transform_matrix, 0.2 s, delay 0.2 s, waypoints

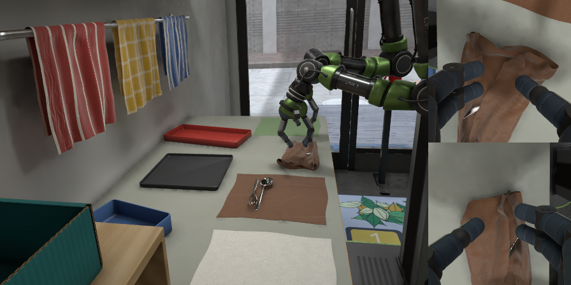R 333 -90 94, -14 0 -99, -99 7 14, 29, tips 0 -24 145, 12 23 146, -12 23 147. L 352 142 91, -14 0 -99, 98 11 -14, 30, tips 0 24 146, 12 -23 147, -12 -23 146. Base. Camera 323 1333 515, 24 -91 -33, -97 -23 -6
right matrix: -0.066 -0.988 -0.138 0.333 -0.998 0.067 0.001 -0.090 0.009 0.138 -0.990 0.094; gripper: 0.029; thumb: 0.000 -0.024 0.145; index: 0.012 0.023 0.146; middle: -0.012 0.023 0.147
left matrix: -0.106 0.985 -0.139 0.352 0.994 0.107 -0.003 0.142 0.012 -0.139 -0.990 0.091; gripper: 0.030; thumb: 0.000 0.024 0.146; index: 0.012 -0.023 0.147; middle: -0.012 -0.023 0.146
base: 0.000 0.000 0.000

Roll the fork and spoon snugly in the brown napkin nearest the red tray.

right matrix: -0.044 -0.998 -0.045 0.309 -0.999 0.044 -0.003 -0.075 0.005 0.045 -0.999 0.073; gripper: 0.038; thumb: 0.000 -0.028 0.145; index: 0.012 0.027 0.146; middle: -0.012 0.027 0.147
left matrix: -0.081 0.996 -0.046 0.321 0.997 0.081 0.000 0.144 0.004 -0.046 -0.999 0.070; gripper: 0.040; thumb: 0.000 0.029 0.146; index: 0.012 -0.028 0.147; middle: -0.012 -0.028 0.147
